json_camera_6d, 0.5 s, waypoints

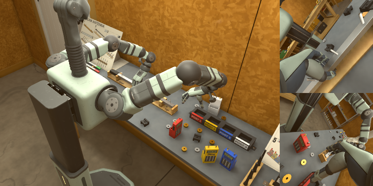R 268 57 1251, 2 75 66, -91 -26 32, 81, tips 13 -10 103, 18 89 104, 3 90 105, -11 90 102. L -14 -44 1569, 1 76 66, 72 -46 52, 30, tips 13 -18 104, 18 -60 105, 4 -60 105, -11 -61 102. Base. Camera 1031, -2 -76 -65
{"right": {"position": [0.268, 0.057, 1.251], "rotation": [-0.414, 0.606, -0.679, -0.910, -0.259, 0.323], "gripper": 0.081, "thumb": [0.013, -0.010, 0.103], "index": [0.018, 0.089, 0.104], "middle": [0.003, 0.090, 0.105], "ring": [-0.011, 0.090, 0.102]}, "left": {"position": [-0.014, -0.044, 1.569], "rotation": [-0.695, -0.465, 0.549, 0.719, -0.462, 0.519], "gripper": 0.030, "thumb": [0.013, -0.018, 0.104], "index": [0.018, -0.060, 0.105], "middle": [0.004, -0.060, 0.105], "ring": [-0.011, -0.061, 0.102]}, "base": [0.000, 0.000, 0.000]}

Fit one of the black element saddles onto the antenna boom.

{"right": {"position": [0.268, 0.057, 1.251], "rotation": [-0.413, 0.606, -0.679, -0.910, -0.259, 0.323], "gripper": 0.081, "thumb": [0.013, -0.010, 0.103], "index": [0.018, 0.089, 0.104], "middle": [0.003, 0.090, 0.105], "ring": [-0.011, 0.090, 0.102]}, "left": {"position": [-0.015, -0.098, 1.523], "rotation": [-0.695, -0.465, 0.549, 0.719, -0.462, 0.519], "gripper": 0.034, "thumb": [0.013, -0.016, 0.104], "index": [0.018, -0.062, 0.105], "middle": [0.003, -0.063, 0.105], "ring": [-0.011, -0.063, 0.102]}, "base": [0.000, 0.000, 0.000]}
